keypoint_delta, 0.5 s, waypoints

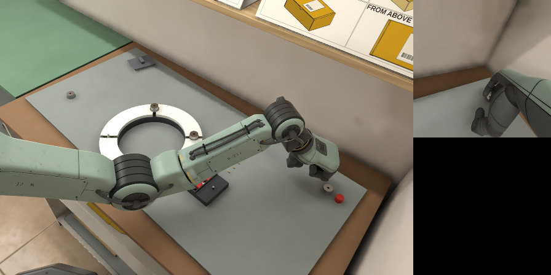R 311 684 557, 1 98 21, 100 1 -10, 20, tips 23 29 129, 23 84 131, 8 52 89, -13 48 80. Base. Camera 1510, 4 72 69, 100 -5 0

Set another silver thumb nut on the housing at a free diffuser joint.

R559516464505499505496498509t500500500m499500500r500500500 B500500500
